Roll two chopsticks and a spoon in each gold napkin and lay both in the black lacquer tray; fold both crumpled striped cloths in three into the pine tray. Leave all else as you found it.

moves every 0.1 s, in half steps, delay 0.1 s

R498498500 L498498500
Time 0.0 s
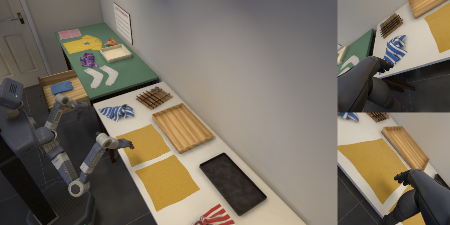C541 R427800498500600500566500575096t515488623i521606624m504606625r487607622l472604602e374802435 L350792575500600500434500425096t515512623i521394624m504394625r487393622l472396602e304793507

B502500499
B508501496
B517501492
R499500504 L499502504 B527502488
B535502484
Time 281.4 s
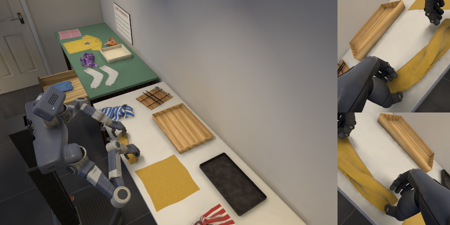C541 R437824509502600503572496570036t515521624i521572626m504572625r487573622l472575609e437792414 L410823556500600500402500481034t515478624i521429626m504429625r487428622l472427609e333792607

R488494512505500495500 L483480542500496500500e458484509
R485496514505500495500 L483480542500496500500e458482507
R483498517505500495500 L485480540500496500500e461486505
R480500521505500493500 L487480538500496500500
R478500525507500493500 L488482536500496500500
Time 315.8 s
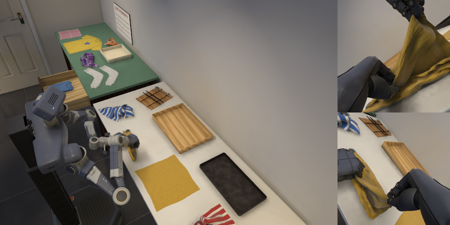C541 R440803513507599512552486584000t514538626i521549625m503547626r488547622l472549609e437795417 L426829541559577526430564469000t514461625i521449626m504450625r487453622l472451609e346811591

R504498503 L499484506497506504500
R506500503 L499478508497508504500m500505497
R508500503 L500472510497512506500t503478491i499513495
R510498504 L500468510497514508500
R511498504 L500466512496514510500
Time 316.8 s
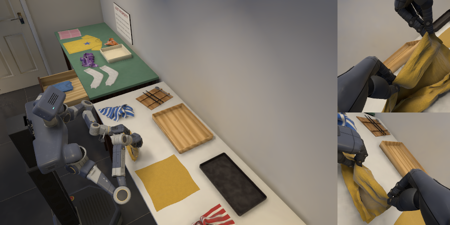C541 R446803515507599512552486584000t514538626i521549625m503547626r488547622l472549609e438794418 L428816545553584512418554482000t514461625i521449626m503450625r487453622l472451609e341796603

R515500507 L508478512499508508500
R517502507 L512480514499506508500
R521502510 L519480518498506510500
R522502512502500498500e503496505 L523480520498506510500
R526504515 L527482521498506510500
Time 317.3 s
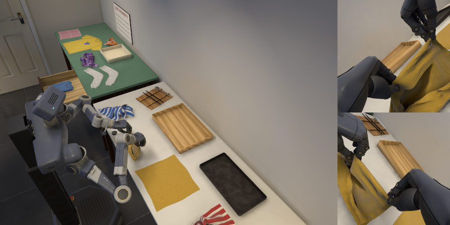C541 R451804517507599512552486584000t514538626i521549625m503547626r488547622l472549609e439794420 L431810549545589506412546487000t514460625i521449626m503450625r487453622l472451609e340787608

R526508513502500498500 L529484521498506510500
R526508515502500498500 L531484521501504508500e513458508
R528508515502500498500 L531486520501504508500
R526508515502500498500 L529488519499502508500
R524508514502500498500 L527494519499502506500
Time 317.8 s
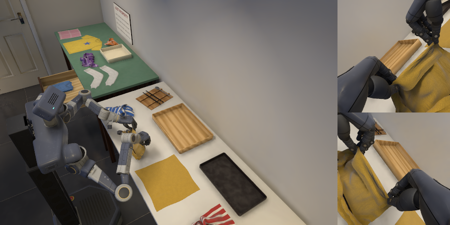C541 R459806521509599514552484584000t514538626i521549625m503547626r488547622l472549609e439794422 L439806554537593504408537491000t514460625i521449626m503450625r487453622l472451609e343776610

R524510514502500498500 L528498517499502506500
R526514515 L528504517499500506500
R528518515502500498500 L528508517499500506500e517486497
R530520517e503504509 L530512517499500506500
R530520517502500498500e502502511 L530516517501500504500
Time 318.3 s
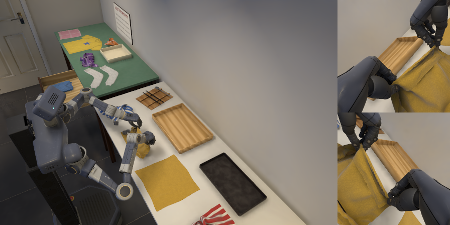C541 R466810526509598516552482584000t514538626i521549625m503547626r488547622l472549609e439796425 L447807559531595502405531492000t514460625i521449626m503450625r487453622l472451609e347772609

R528520515503500496500e499506508 L528518517501500504500
R522520514 L524516514499500504500
R518516511502500498500 L518514513499498504500
R515512509 L513510508
R510508504 L507506505
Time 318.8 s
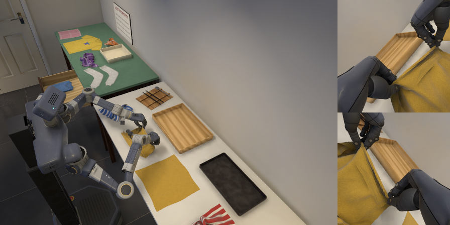C541 R474815530511598517551480584000t514538626i521549625m503547626r488547622l472549609e440797427 L454812564527596502404527491000t514460625i521449626m503450625r487453622l472451609e352771608

L504502503500500500500
hold
R498498500
hold
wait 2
R502502500 L502504502
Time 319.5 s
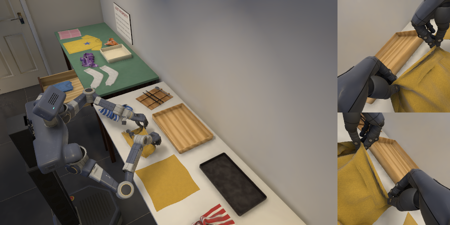C541 R475817531511598518551479583000t514538626i521549625m503547626r488547622l472549609e440798428 L456813564526596502404526491000t514460625i521449626m503450625r487453622l472451609e352771607

R506508503 L507508505500500502500
R511514508 L515516509499500504500
R516518511 L520520512499502504500
R520522512 L524524514499500504500
R520524512 L524526514499500504500
